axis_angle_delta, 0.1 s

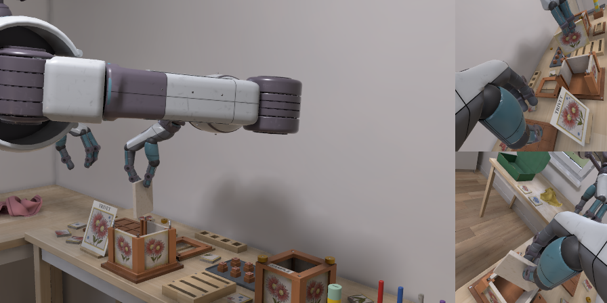R 472 154 269, -1 -2 -100, -51 86 -1, 3, tips 22 47 153, 33 70 154, 11 70 154. L 435 474 271, 13 -12 -99, -71 68 -17, 36, tips 22 -30 153, 34 -86 155, 9 -86 154. Base. Camera -369 -1225 652, 63 76 -18, 77 -64 2

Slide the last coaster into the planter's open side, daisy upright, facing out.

right position: 0.5 5.6 -0.2; rotation: 0.05 -0.04 -1.00 16.5; gripper: 0.0; thumb: 0.4 3.4 -1.6; index: -0.2 -1.6 -0.6; middle: -0.3 -1.7 -0.8
left position: 0.0 0.0 0.0; rotation: -0.86 -0.51 0.01 0.1; gripper: 3.6; thumb: 0.0 0.0 0.0; index: 0.0 0.1 0.0; middle: 0.0 0.0 0.0
